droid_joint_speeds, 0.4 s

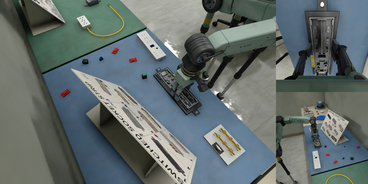R joints -102 107 88 108 73 87 -109, 550 343 31, 0 0 -100, 97 24 0, 55. Torso joints 582. Base. Camera 825 627 632, -14 -49 -86, -95 31 -2

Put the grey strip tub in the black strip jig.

[0.00, 0.00, 0.00, 0.00, 0.00, 0.00, 0.00, 0.41, 0.000, 0.000, 0.000, 0.000]
